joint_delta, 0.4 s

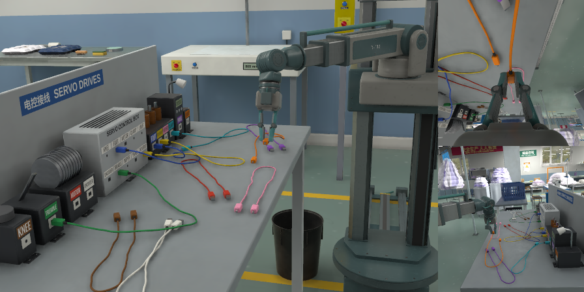R joints 40 89 65 67 15 -73 -42, 587 -379 80, 37 0 -93, 0 100 1, 14. Torso joints 634. Base. Camera 2114 -59 537, -91 -28 -30, -28 96 -4

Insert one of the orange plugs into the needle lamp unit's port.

R543555491491454476650486
